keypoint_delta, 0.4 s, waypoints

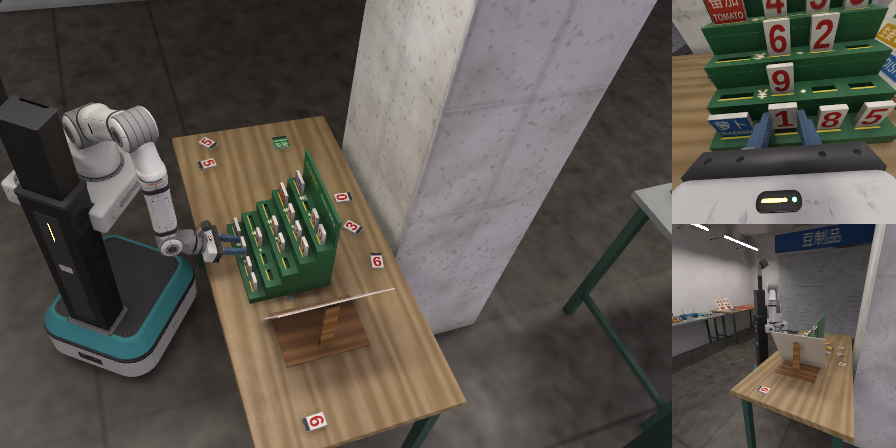R -133 1505 1138, 86 40 31, 34 0 -94, 37. Base. Camera 1572, 9 77 64, 99 -11 0

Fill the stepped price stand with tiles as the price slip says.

R501511501511502465487502534 B500500500
